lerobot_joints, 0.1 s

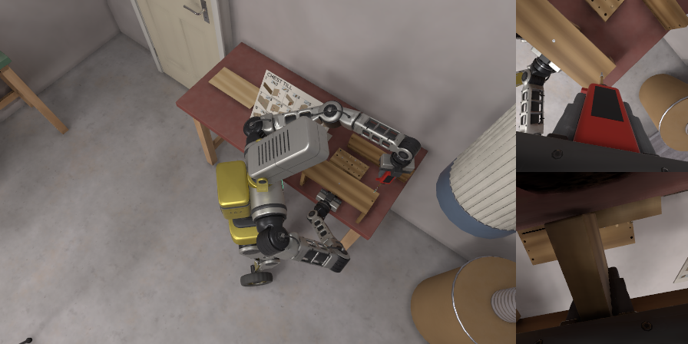R joints 57 14 -124 87 116 61 -47, 425 89 76, 71 70 0, -70 71 -1, 18. L joints 112 -3 -100 45 114 -98 122, 529 -11 378, 0 1 -100, 96 -26 -1, 42. Torso joints 477. Base. Camera -17 -509 1580, 4 43 -90, 99 -12 -2
{"right_j1.pos": 56.8, "right_j2.pos": 14.2, "right_j3.pos": -123.9, "right_j4.pos": 87.2, "right_j5.pos": 115.7, "right_j6.pos": 60.9, "right_j7.pos": -46.7, "right_grip.pos": 16, "left_j1.pos": 112.4, "left_j2.pos": -3.2, "left_j3.pos": -100.3, "left_j4.pos": 44.9, "left_j5.pos": 113.8, "left_j6.pos": -98.3, "left_j7.pos": 122.5, "left_grip.pos": 38, "t1.pos": 476.7, "forward.pos": 0.0, "left.pos": 0.0, "turn_left.pos": 0.0}

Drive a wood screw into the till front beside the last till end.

{"right_j1.pos": 56.8, "right_j2.pos": 14.3, "right_j3.pos": -123.8, "right_j4.pos": 87.5, "right_j5.pos": 115.9, "right_j6.pos": 61.0, "right_j7.pos": -46.6, "right_grip.pos": 0, "left_j1.pos": 110.7, "left_j2.pos": -5.6, "left_j3.pos": -100.8, "left_j4.pos": 44.3, "left_j5.pos": 113.3, "left_j6.pos": -96.1, "left_j7.pos": 124.0, "left_grip.pos": 29, "t1.pos": 477.3, "forward.pos": 0.0, "left.pos": 0.0, "turn_left.pos": 0.0}
